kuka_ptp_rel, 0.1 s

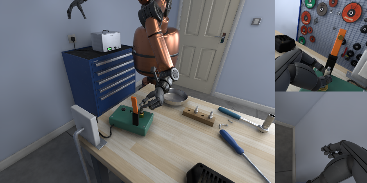R joints -32 52 1 76 -57 43 66, 584 105 405, 0 0 -100, 100 0 0, 81, tips 13 -10 103, 18 89 104, 3 90 105, -11 90 102. L joints 61 75 -38 77 160 68 -75, 246 741 106, 88 15 -44, 16 -99 -2, 2, tips 13 -28 104, 14 -47 106, 5 -38 54, -8 -36 48. Torso joints 387. Camera 341 1202 447, -13 -85 -50, -99 15 1

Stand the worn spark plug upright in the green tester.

R: PTP_REL {A1 -0.02, A2 0.06, A3 -0.06, A4 0.06, A5 -0.06, A6 -0.09, A7 0.11}
L: PTP_REL {A1 0.53, A2 0.03, A3 0.86, A4 -0.42, A5 -0.34, A6 -0.30, A7 -0.58}
L: GRIP(0.0)
SET_torso({t1 0.8})
